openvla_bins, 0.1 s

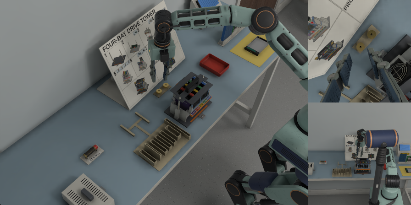R 23 -111 1539, -4 65 76, 96 -17 20, 38. Base. Camera 1212, 4 -64 -76

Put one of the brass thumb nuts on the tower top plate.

127 134 135 128 128 128 71 128 128 128
